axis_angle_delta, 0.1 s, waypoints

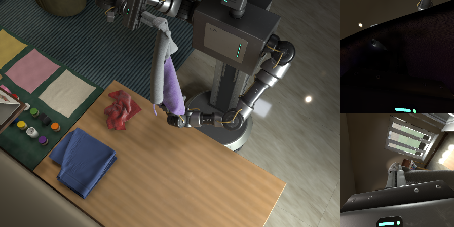R 500 -100 1666, 0 100 -8, 50 -7 -86, 2. L 479 -125 1229, -13 -45 88, 15 -89 -43, 3. Base. Camera 1091 356 2482, -37 -27 -89, -54 84 -3

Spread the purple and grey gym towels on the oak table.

right position: 0.0 0.0 0.1; rotation: 0.90 0.14 0.41 0.2; gripper: 0.0
left position: 0.0 0.0 0.0; rotation: -0.35 -0.58 -0.74 0.1; gripper: 0.1
base: 0.0 0.0 0.0
